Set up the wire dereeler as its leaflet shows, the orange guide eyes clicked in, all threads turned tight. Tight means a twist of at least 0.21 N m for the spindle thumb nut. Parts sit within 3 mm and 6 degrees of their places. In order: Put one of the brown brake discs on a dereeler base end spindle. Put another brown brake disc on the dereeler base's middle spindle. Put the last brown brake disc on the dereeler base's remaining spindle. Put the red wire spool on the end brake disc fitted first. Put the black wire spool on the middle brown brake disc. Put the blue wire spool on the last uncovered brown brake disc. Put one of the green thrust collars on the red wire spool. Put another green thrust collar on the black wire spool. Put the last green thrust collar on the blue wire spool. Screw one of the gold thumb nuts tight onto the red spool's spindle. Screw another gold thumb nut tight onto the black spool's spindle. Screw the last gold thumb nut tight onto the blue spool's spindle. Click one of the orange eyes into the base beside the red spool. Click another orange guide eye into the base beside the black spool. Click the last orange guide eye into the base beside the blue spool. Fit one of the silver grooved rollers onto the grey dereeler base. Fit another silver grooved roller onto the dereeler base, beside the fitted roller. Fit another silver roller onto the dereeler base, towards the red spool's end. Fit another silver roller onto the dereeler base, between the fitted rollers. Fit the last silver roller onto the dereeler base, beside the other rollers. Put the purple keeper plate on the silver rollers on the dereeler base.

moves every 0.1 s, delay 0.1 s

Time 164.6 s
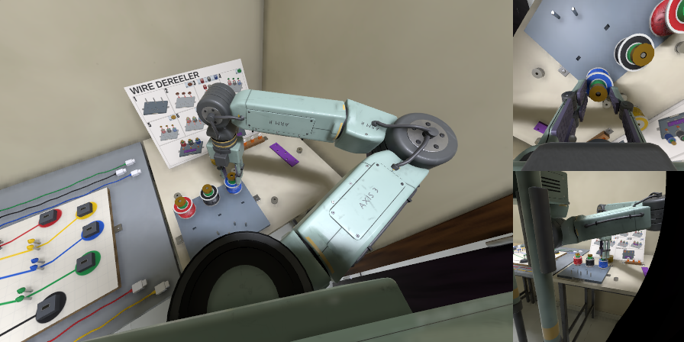C554 R481615332500600500401500511038e568559306 E490554

R500500500500442500500
R500500500500441500500
R500500500500441500500
R500501500500442500500e501502500
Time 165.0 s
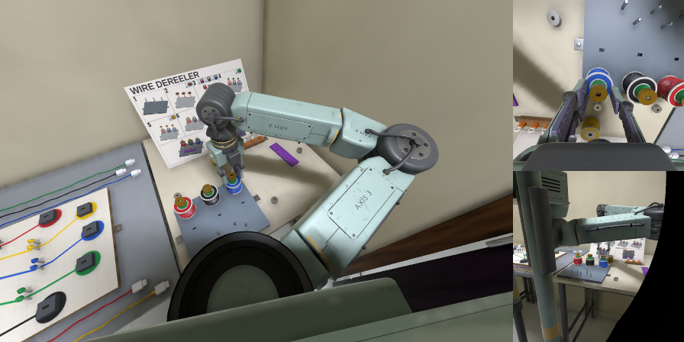C554 R481615332500600500428500431038e568566308 E490554

R500501500500442500500
R500500500500443500500e500499500
R500500500500442500500e501493498
R500500500500441500500
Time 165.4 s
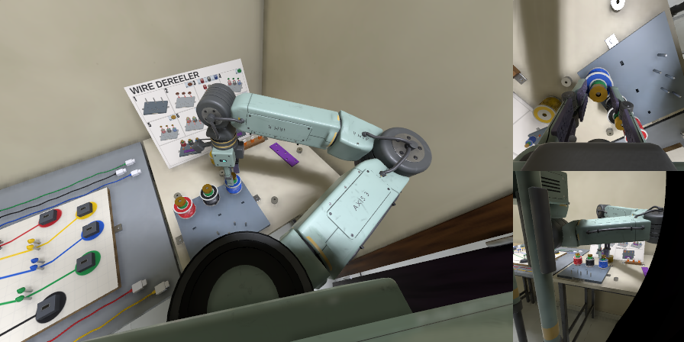C554 R481616332500600500505500400038e567567309 E490554

R500500500500441500500e500505501
R500500500500442500500e501498499
R500500500500441500500
R500499500500441500500e500500500
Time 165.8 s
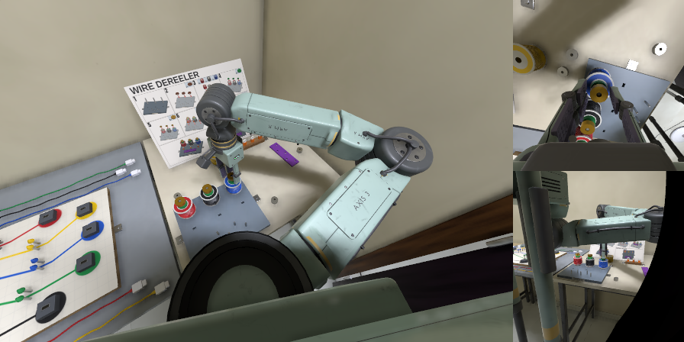C554 R481615332500600500580500439038e568567309 E490554

R500500500500441500500e500496499
R501500500500442500500
R500500500500441500500e500505501
R500500501500441500500e500495499
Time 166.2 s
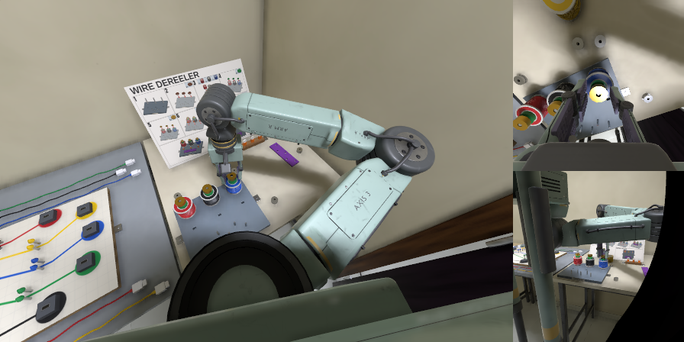C554 R481615332500600500598500522038e568567309 E490554

R500500500500449500487
R500500500500482500500
R500500500500518500500
R500500500500543499500
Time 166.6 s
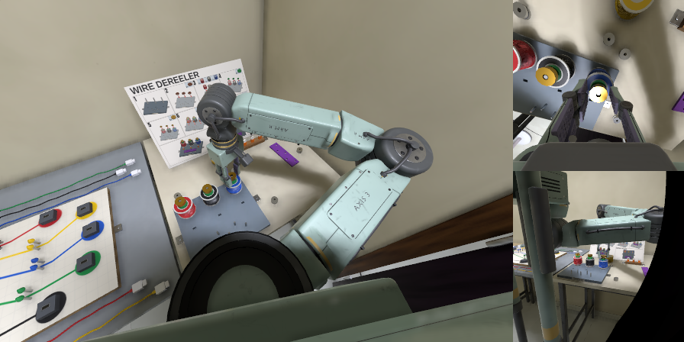C554 R481615332500600500566500575034e568567309 E490554

R500500500500554500500
R500500500500558500500e501479494
R500500500500560500497
R500500500500560500500
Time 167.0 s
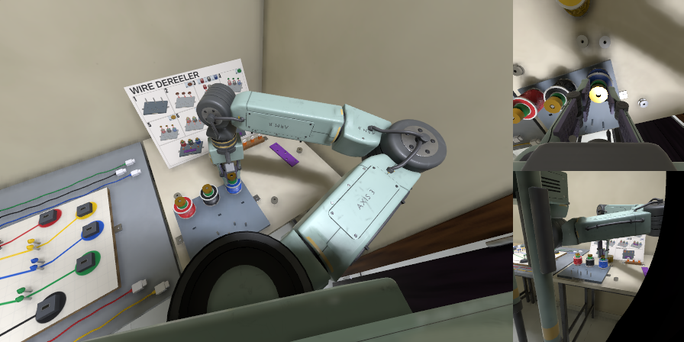C554 R481615332500600500599500512028e568560307 E490554

R500500500500559500500
R500500500500560500500
R500500500500559500500
R499500500500560500500
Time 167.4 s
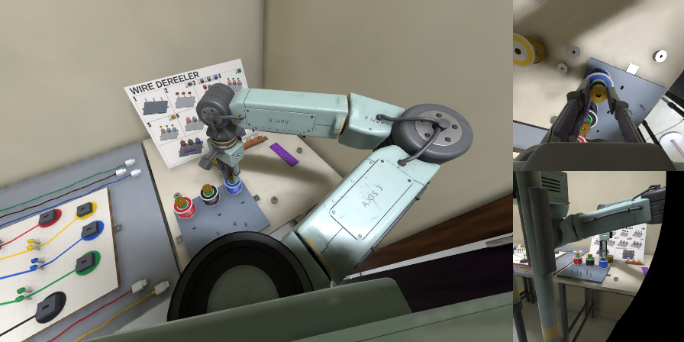C554 R481616332500600500572500431027e567552304 E490554

R499500500500560500500e499493498
R499500500500559500500e499498500
R499500500500559500500e500504502
R499500500500559500500
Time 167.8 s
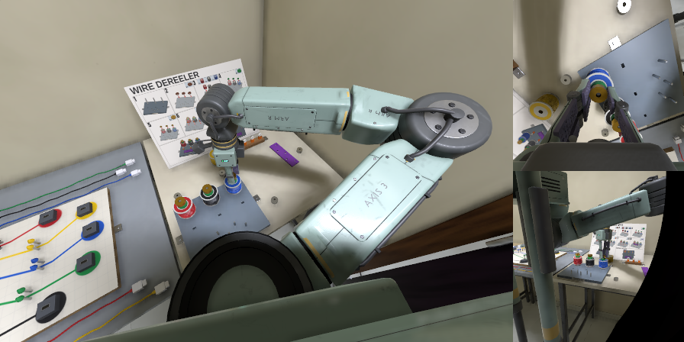C554 R481616332500600500491500400027e566547303 E490554

R499500500500560500500e500502501
R499500500500559500500e499501501
R499500501500559500500e501505502
R500500501500559500500e499500500
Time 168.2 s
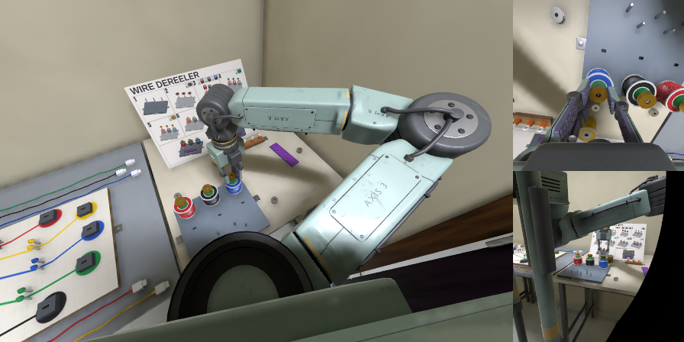C554 R481616332500600499418500443027e566547303 E490554

R500500501500560500500e501505501
R500500501500560499500e501500500
R500500501500560499500e499500501
R500500501501560499500e500499500
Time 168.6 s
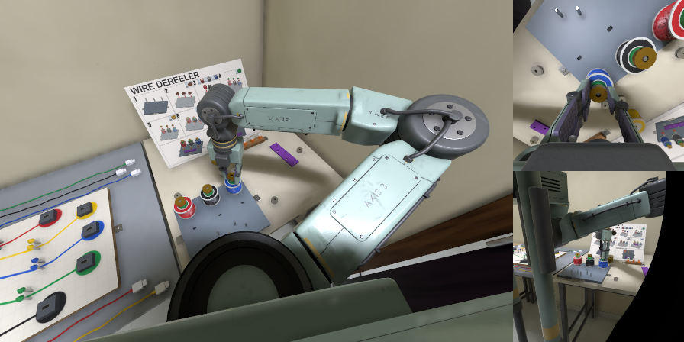C554 R481616332500600499404500527027e567547303 E490554

R500500501501558500500e499497499
R500500501500558500500e500499500
R500500501500555500500e498495499
R500500500500535500500
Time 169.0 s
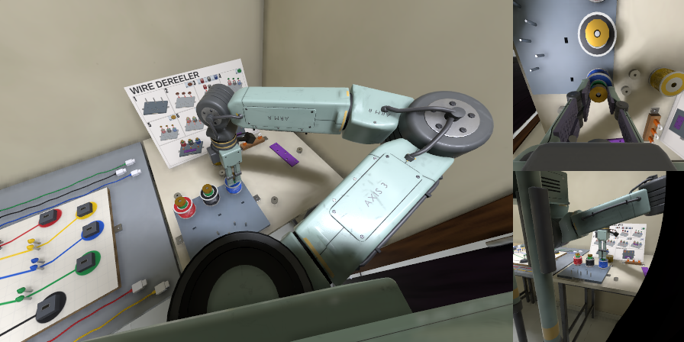C554 R481616332500600500460500592027e566547303 E490554

R500500500500514500500
hold
hold
R500500500500484500511
